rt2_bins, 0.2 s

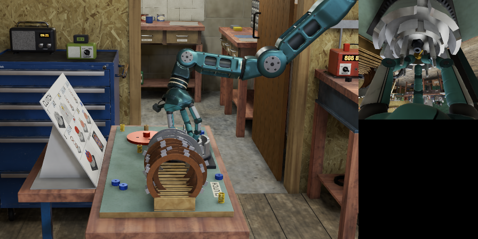R 563 85 94, -34 23 -91, -86 -47 20, 17, tips 0 -17 153, 14 8 152, -14 8 153. Base. Camera 581 1654 597, 1 -96 -27, -100 -2 2

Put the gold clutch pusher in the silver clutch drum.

0 130 130 129 117 122 117 224 128 128 128 128 128 128 128 128 128 128 128 128
